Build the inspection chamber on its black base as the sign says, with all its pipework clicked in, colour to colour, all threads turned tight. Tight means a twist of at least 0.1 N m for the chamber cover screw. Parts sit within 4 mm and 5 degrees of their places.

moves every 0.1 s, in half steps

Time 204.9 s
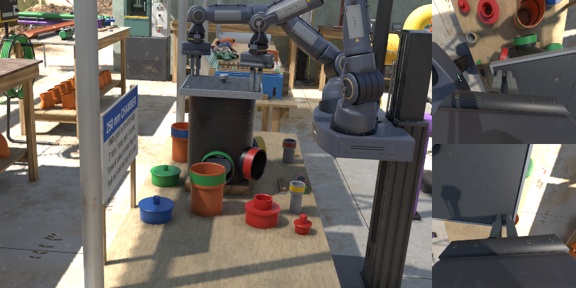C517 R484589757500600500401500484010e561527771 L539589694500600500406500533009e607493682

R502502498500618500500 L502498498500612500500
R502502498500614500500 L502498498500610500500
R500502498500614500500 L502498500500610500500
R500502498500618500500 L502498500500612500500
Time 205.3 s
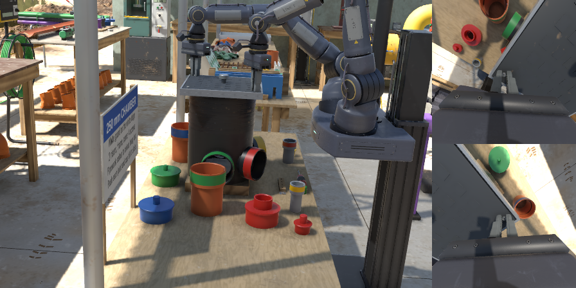C517 R484589757500600500427500568010e562526768 L539589694500600500466500594009e605493673

R500502498500618500500 L500498500500610500500
R502502500500618500500 L500498498500612500500
R502502500500614500500 L500498498500610500500
R502502500500614500500 L502498500500610500500e492504485
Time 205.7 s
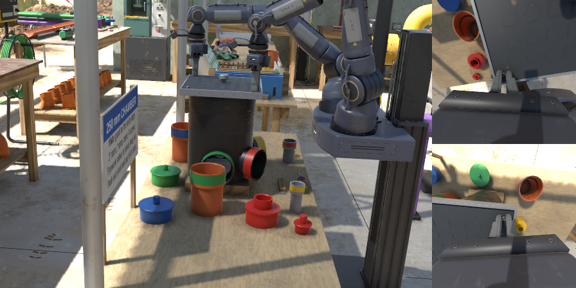C517 R484589757500600500498500600010e562526765 L539589694500600500542500591009e603493667

R502502500500618500500 L502498500500610500500
R502502500500616500500 L502498500500610500500
R502502500500618500500 L502498500500612500500
R502502500500616500500 L502498500500612500500
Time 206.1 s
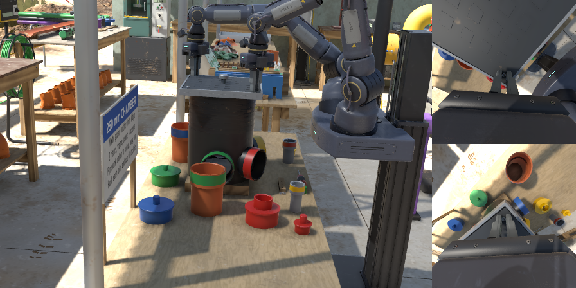C517 R484589757500600500571500570010e562526762 L539589694500600500594500535010e601494663

R502502500500616500500 L502498500500612500500
R502502500500614500500 L504498501500612500500
R502502500500618500500 L504498501500614500500
R502502500500616500500 L504498501500612500500
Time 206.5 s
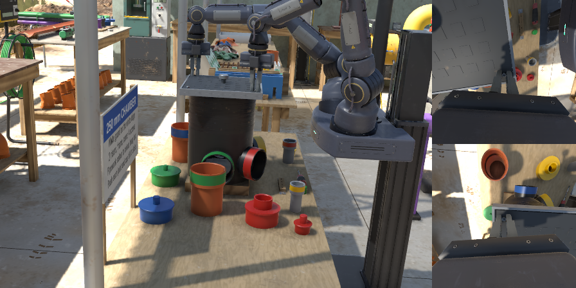C517 R484589757500600500600500498010e562526760 L539589694500600500591500459010e600495659

R502502500500618500500 L502498500500612500500
R502502500500618500500 L504498501500614500500e493502493
R502502500500616500500 L502498500500612500500
R502502500500616500500e497510477 L504498501498614500500
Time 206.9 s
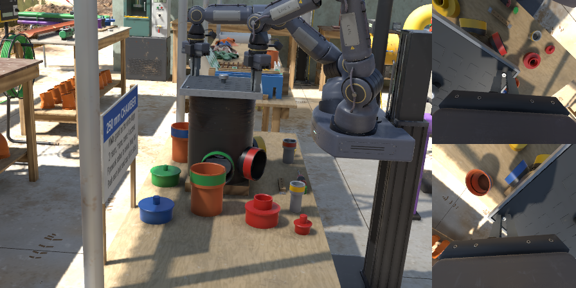C517 R484589757500600500567500426010e562527757 L539589694500600500535500406010e598495656

R504502501500608500500 L502498500500604500500
R504502501500572500500 L502498500500568500500
L502498500500530500500
hold
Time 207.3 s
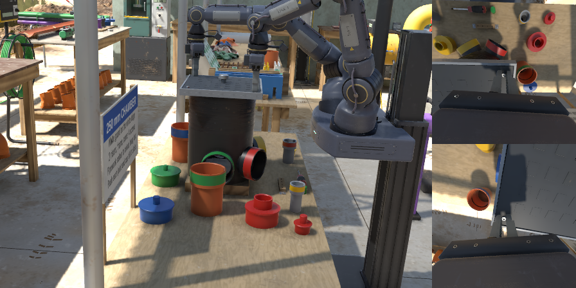C517 R484589757500600500522500402010e562527754 L539589694500600500486500401009e598496654

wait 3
L504498503
R502502500500500500500
hold
hold
L504498503500500500510
L504498503500500500508
hold
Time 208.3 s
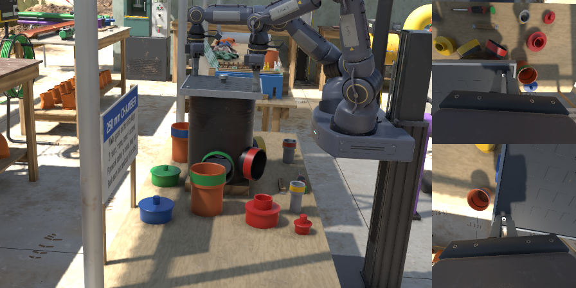C517 R484589757500600500522500402010e562527754 L539589694500600500486500401013e598496654

hold
L502498500500494500500
L502498500500460500500
L502498500500422500500
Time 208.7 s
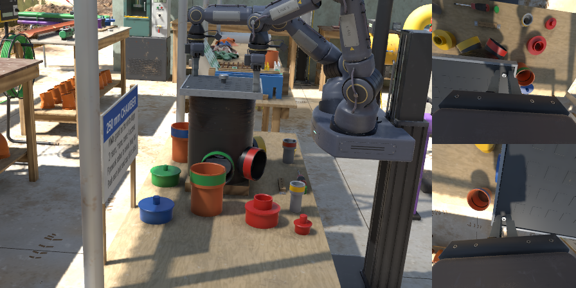C517 R484589757500600500522500402010e562527754 L539588694500600500495500400017e598496655

L502496500500400500500
L502496500500396500500
L502496500500396500500
L502498500498398500500
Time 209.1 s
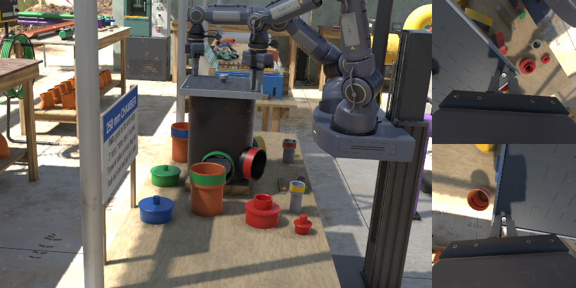C517 R484589757500600500522500402010e562527754 L539588694500600500562500422017e599495657

L502498500498396500500e507496521
L502500500500396502500
L502500500500398502500
L502500500500396500500
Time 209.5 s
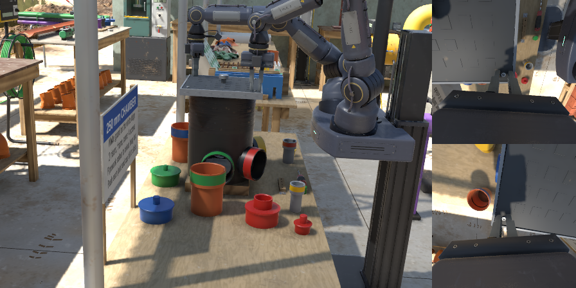C517 R484589757500600500522500402010e562528754 L539588694500600500600500492017e601494660

L502502500500396500500
L502502500500402500500
L502500500500436500500
L502498500500474500500
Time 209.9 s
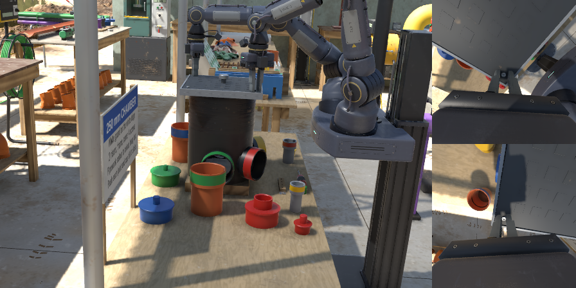C517 R484589757500600500521500402010e562528754 L539588694500600500589500546017e601494663

hold
L502500500
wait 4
L502500500
hold
hold
hold
L502498500500500500483
